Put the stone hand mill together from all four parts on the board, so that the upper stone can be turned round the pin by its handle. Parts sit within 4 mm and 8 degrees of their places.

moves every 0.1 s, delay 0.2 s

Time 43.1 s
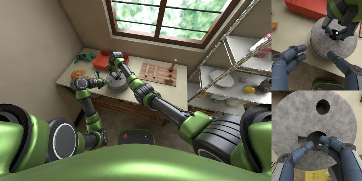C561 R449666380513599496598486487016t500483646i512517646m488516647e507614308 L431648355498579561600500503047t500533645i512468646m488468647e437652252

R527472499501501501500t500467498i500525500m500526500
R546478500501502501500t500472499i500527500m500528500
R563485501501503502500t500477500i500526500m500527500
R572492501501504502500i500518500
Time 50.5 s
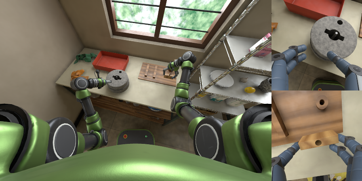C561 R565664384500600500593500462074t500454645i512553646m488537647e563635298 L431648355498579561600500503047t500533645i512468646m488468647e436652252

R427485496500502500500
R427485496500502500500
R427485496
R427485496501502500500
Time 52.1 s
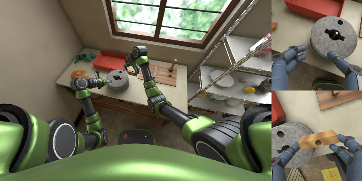C561 R476647381501600501589500455074t500454645i512553646m488537647e525630301 L431648355498579561600500503047t500533645i512468646m488468647e437652252

R432486496501502500500
R438489495
R450498496501501501500
R464508497
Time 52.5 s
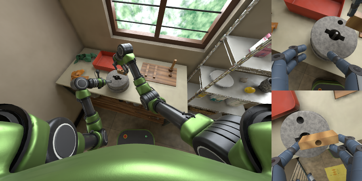C561 R458644380501600501588499453074t500454645i512553646m488537647e514623304 L431648355498579561600500503047t500533645i512468646m488468647e437652252

R479515498
R490516499
R497515499
R500513499
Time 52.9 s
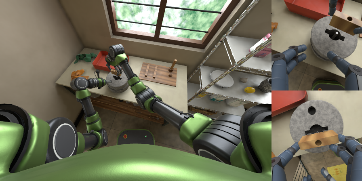C561 R448648380501600501588500453074t500454645i512553646m488537647e510620303 L431648355498579561600500503047t500533645i512468646m488468647e437652252

hold
R501504499
hold
hold
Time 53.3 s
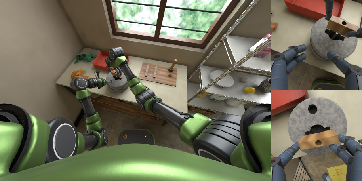C561 R448651380500600501588500453074t500454645i512553646m488537647e510621303 L431648355498579561600500503047t500533645i512468646m488468647e437652252

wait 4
R502499499
hold
hold
R502500498500501500500
R502502498
R502504498500501499500
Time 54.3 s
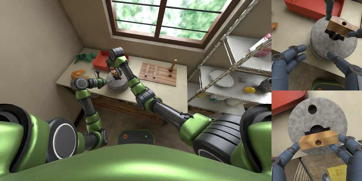C561 R449651380500600501588500452074t500454645i512553646m488537647e510622303 L431648355498579561600500503047t500533645i512468646m488468647e437652252

R502506498
R502507499
R502507499
R501507499
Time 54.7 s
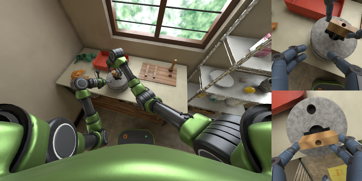C561 R449653380501600501588499452074t500454645i512553646m488537647e510622302 L431648355498579561600500503047t500533645i512468646m488468647e437652252

R501507499
R501507499
R500507500
R500507500
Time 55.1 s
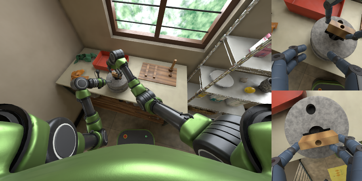C561 R449655380501600501588499452074t500454645i512553646m488537647e511623302 L431648355498579561600500503047t500533645i512468646m488468647e437652252

R500507500
R500507500
R501507499
R501507499
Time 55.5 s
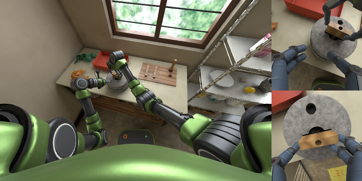C561 R449657380501600501588499452074t500454645i512553646m488537647e511623302 L431648355498579561600500503047t500533645i512468646m488468647e437652252

R501507499
R501507499
R501499499
hold
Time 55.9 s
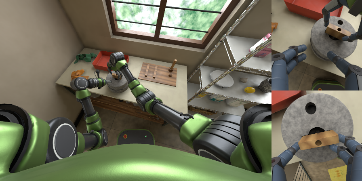C561 R448659380501600501588499452074t500454645i512553646m488537647e511623302 L431648355498579561600500503047t500533645i512468646m488468647e437652252

hold
hold
hold
R501498499
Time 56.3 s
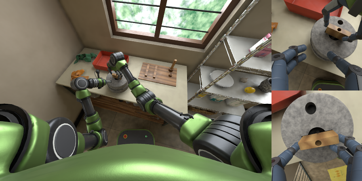C561 R449659380501600501588499452074t500454645i512553646m488537647e511623301 L431648355498579561600500503047t500533645i512468646m488468647e437652252

hold
R500498500
R499498500
R499499500
R500502500
R501505499
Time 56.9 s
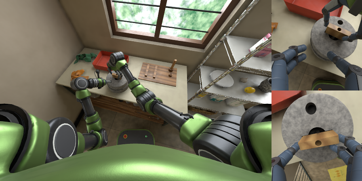C561 R448659380501600501588499452074t500454645i512553646m488537647e511623302 L431648355498579561600500503047t500533645i512468646m488468647e437652252

R501507499
R501507499
R501507499
R501507499
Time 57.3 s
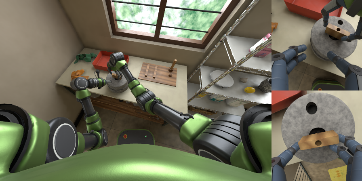C561 R448661380501600501588499452074t500454645i512553646m488537647e511623301 L431648355498579561600500503047t500533645i512468646m488468647e437652252

R501507499
R501507499
R501507499
R501507499
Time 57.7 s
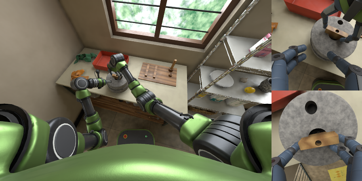C561 R448663380501600501588499452074t500454645i512553646m488537647e511623301 L431648355498579561600500503047t500533645i512468646m488468647e437652252

R501507499
R501507499
R501507499
R501499499
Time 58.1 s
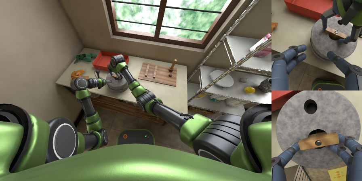C561 R448665380501600501588499452074t500454645i512553646m488537647e511624301 L431648355498579561600500503047t500533645i512468646m488468647e437652252

hold
hold
hold
hold
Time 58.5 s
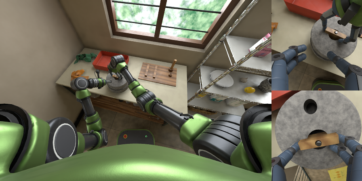C561 R448666380501600501588499452074t500454645i512553646m488537646e511624301 L431648355498579561600500503047t500533645i512468646m488468647e437652252

hold
R501498499t500514499i500479500m500496500
Rt500524496i500472498m500489498
R501498498500497500500t500530494i500466497m500485497
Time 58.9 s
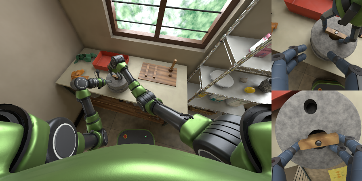C561 R448665380501600501588499452073t500454645i512553646m488535646e511624301 L431648355498579561600500503047t500533645i512468646m488468647e437652252

R502498497500494500500
R503498496500491500500t500531494i500461496m500490498
R504498495500489500500i500461495m500495499
R504499494500488500500
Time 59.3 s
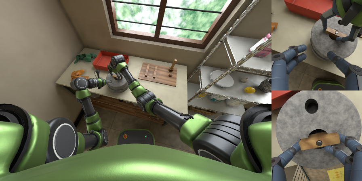C561 R448665380501600501590500456064t500456644i512554646m488521643e512624301 L432648355498579561600500503047t500533645i512468646m488468647e437652251

R505499494500488500500
R504499495500490500500t500529494i500462495m500501500
hold
R503499496t500528495i500463496
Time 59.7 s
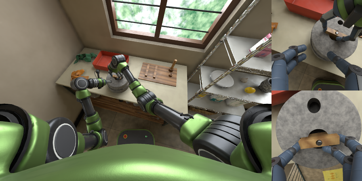C561 R449665379501600501593500464063t500456644i512554646m488520643e512624301 L432648354498579561600500503047t500533645i512468646m488468647e437652251

hold
hold
R502499497500495500500
R502499497500493500500
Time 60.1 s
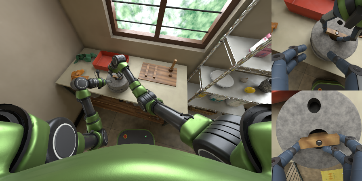C561 R449665379501600501594500465064t500456644i512554646m488520643e512624301 L432648354498579561600500503047t500533645i512468646m488468647e437652251

R502499497500491500500
R502499497500490500500
hold
hold
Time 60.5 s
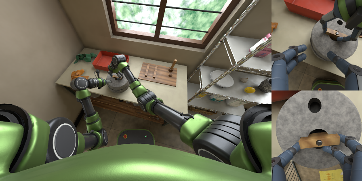C561 R449665379500600501596500470064t500456644i512554646m488520643e513624301 L431648355498579561600500503047t500533645i512468646m488468647e437652252

hold
hold
R501499499500494500500
R500499499500492499500t500521497i500472498
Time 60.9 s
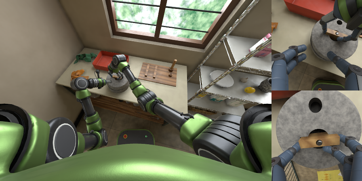C561 R449665379500600501596500472064t500456644i512555646m488520643e513624302 L431648355498579561600500503047t500533645i512468646m488468647e437652252

Rt500507500i500490501
Rt500499500i500501500m500501500
R501499499500496500500t500498500i500501500m500502500
Rt500496500i500502500m500504500
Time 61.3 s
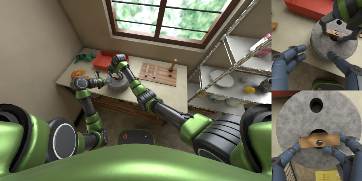C561 R449665379501600501597499477067t500455645i512557646m488521643e512623302 L431648355498579561600500503047t500533645i512468646m488468647e437652252

Rt500496500i500503500m500505500
Rt500488500i500511500m500523502
Rt500488501i500511501m500531503
Rt500492501i500506501m500528502
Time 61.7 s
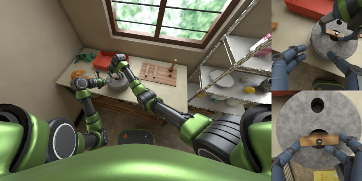C561 R449665379501600501598499479078t500450645i512562646m488528644e512623303 L431648355498579561600500503047t500533645i512468646m488468647e437652252

Ri500498500m500525499
R501497499i500494500m500519498
R502487499i500493500m500508500
R505476500t500504500i500497500m500493501
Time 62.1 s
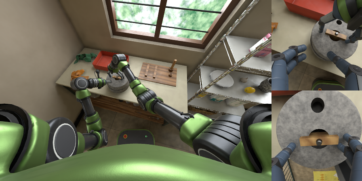C561 R449665379501600501598499479105t500442646i512564647m488564645e512623303 L431648355498579561600500503047t500533645i512468646m488468647e437652252

R519472504502500500500t500512500i500491500m500485501
R537476508504500499500i500489500m500486501
R554483513506500499500t500512500i500489500m500487500
R564489515508499499500t500512500i500489500m500488500
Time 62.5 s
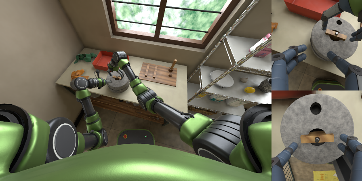C561 R455658381501600504598499479083t500452646i512554647m488551647e514623303 L431648355498579561600500503047t500533645i512468646m488468647e437652252

R569492517508499499500t500512500i500488500m500488500
R571494518508499498500t500510500i500488500m500488500
R572495518508499498500t500505500i500488500m500495500
R572495518509500498500t500503500i500490500m500495500
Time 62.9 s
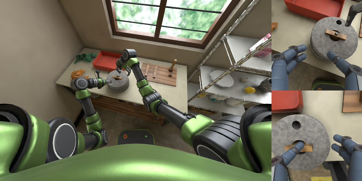C561 R472656385502599511598500480059t500464646i512542647m488538647e523629302 L431648355498579561600500503047t500533645i512468646m488468647e437652252

R572495518509500498500i500495500m500496500
R572495518509500498500t500503500i500499500m500498500
R572495518508499498500t500508498i500495499m500494499
R572495518508499498500t500500499i500498500m500499500
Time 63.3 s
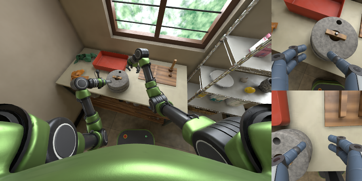C561 R497654392504598521598501480049t500468646i512534647m488533647e533633300 L431648355498579561600500503047t500533645i512468646m488468647e437652252

R571495518508499498500t500498500
R571494518509499498500
R571495518509500498500
R571495517509500498500
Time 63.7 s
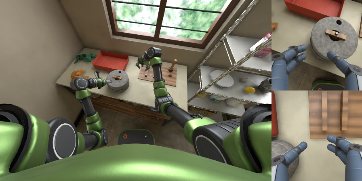C561 R516653398505596529598500481047t500468645i512532647m488532647e541634300 L431648355498579561600500503047t500533645i512468646m488468647e437652252

R572495517508500498500
R572495518508500498500
R572495518508499498500
R571495518509499498500
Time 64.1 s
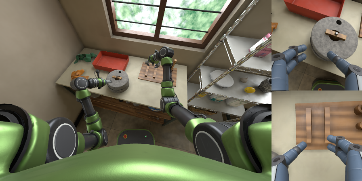C561 R540651405507592538598500482047t500467645i512532647m488532647e550634301 L431648355498579561600500503047t500533645i512468646m488468647e437652252

R571495518509499498500
R571494518509500498500
R571495518509500498500
R571495518509500498500
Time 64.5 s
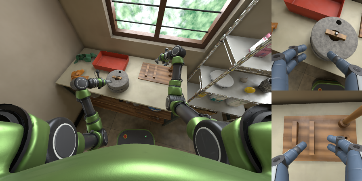C561 R559650410508589545598500483047t500467645i512532647m488532647e559632302 L431648355498579561600500503047t500533645i512468646m488468647e437652252

R569495517509499498500
R565495516508499498500
R554496513507500499500
R542496510505500499500
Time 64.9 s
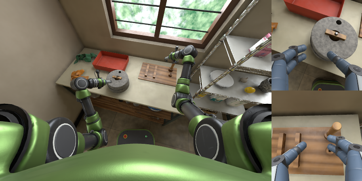C561 R580649416509584553599500484047t500467645i512532647m488532647e568629305 L431648355498579561600500503047t500533645i512468646m488468647e436652252

R525497506
hold
hold
R501498499
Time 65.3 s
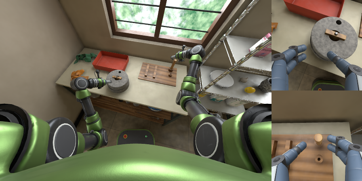C561 R591648419509582557599500484047t500467645i512532647m488532647e573626306 L431648355498579561600500503047t500533645i512468646m488468647e436652252

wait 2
R500499499
R500500499
R500506501
R499512503
R499519506
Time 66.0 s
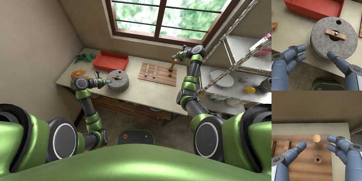C561 R591648419509582557599500484047t500467645i512532647m488532647e573626306 L431648355498579561600500503047t500533645i512468646m488468647e436652252

R499523507500501500500
R500524508
R501523507
R501520506
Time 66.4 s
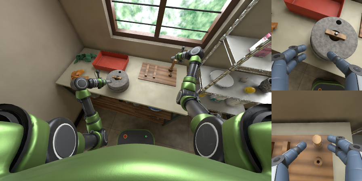C561 R591655421510582556599500483047t500467645i512532647m488532647e573625307 L431648355498579561600500503047t500533645i512468646m488468647e436652252

R501516504
R500511502
hold
hold
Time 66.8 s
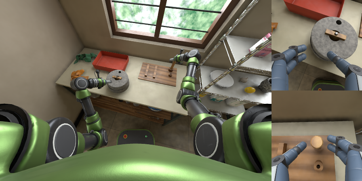C561 R591661423510582556598500483047t500467645i512532647m488532647e573624308 L431648355498579561600500503047t500533645i512468646m488468647e436652252

Rt500504500i500495500m500496500
Rt500512500i500488500m500488500
Ri500488500m500488500
Rt500512500i500487500m500488500
